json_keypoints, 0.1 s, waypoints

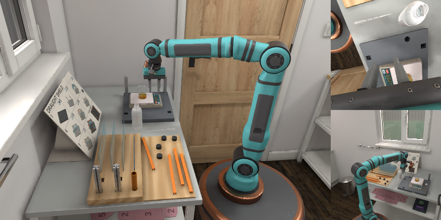R 595 14 985, 0 -1 -100, 90 43 0, 34. Base. Camera 154 1159 1572, 27 -82 -50, -95 -33 2
{"arm": {"points": [594.9, 15.2, 1104.7, 570.7, 3.0, 984.8, 619.2, 26.0, 984.7]}, "base": [0.0, 0.0, 0.000]}

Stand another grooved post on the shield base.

{"arm": {"points": [584.3, 101.0, 1104.8, 559.4, 89.6, 984.9, 608.1, 112.3, 984.7]}, "base": [-0.2, 0.1, 0.000]}
